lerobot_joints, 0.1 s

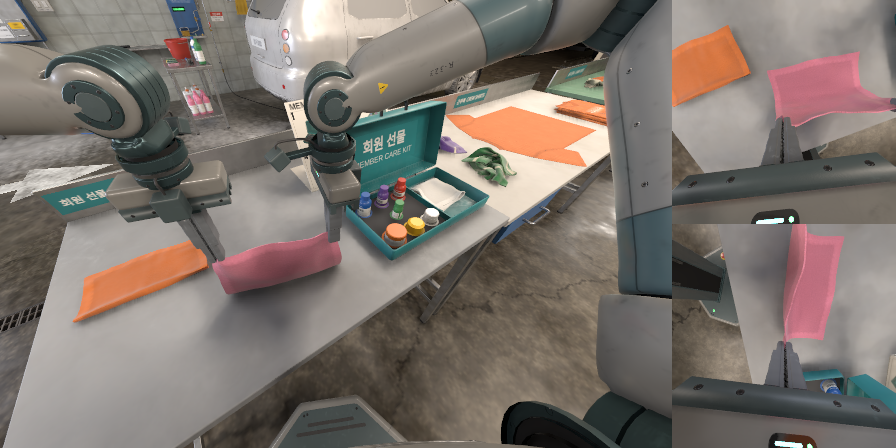R joints 126 21 -111 121 -63 69 -12, 451 -41 1003, 1 0 -100, 98 19 1, 2. L joints 118 44 -94 134 114 -87 -81, 410 177 1025, 1 0 -100, 19 -98 0, 2. Torso joints 622. Base. Head -7 45. Camera 136 -9 1350, 70 -9 -71, -12 -99 0
{"right_j1.pos": 126.1, "right_j2.pos": 20.5, "right_j3.pos": -110.7, "right_j4.pos": 120.7, "right_j5.pos": -63.3, "right_j6.pos": 68.7, "right_j7.pos": -12.1, "right_grip.pos": 2, "left_j1.pos": 117.6, "left_j2.pos": 43.6, "left_j3.pos": -94.3, "left_j4.pos": 133.6, "left_j5.pos": 114.1, "left_j6.pos": -87.3, "left_j7.pos": -80.7, "left_grip.pos": 2, "t1.pos": 621.9, "forward.pos": 0.0, "left.pos": 0.0, "turn_left.pos": 0.0, "pan.pos": -6.9, "tilt.pos": 44.7}

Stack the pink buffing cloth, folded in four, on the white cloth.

{"right_j1.pos": 125.7, "right_j2.pos": 20.8, "right_j3.pos": -111.6, "right_j4.pos": 125.8, "right_j5.pos": -65.8, "right_j6.pos": 65.9, "right_j7.pos": -7.6, "right_grip.pos": 2, "left_j1.pos": 116.4, "left_j2.pos": 43.1, "left_j3.pos": -94.7, "left_j4.pos": 138.4, "left_j5.pos": 112.6, "left_j6.pos": -84.9, "left_j7.pos": -75.7, "left_grip.pos": 2, "t1.pos": 621.8, "forward.pos": -0.1, "left.pos": 0.1, "turn_left.pos": 0.0, "pan.pos": -6.9, "tilt.pos": 44.7}
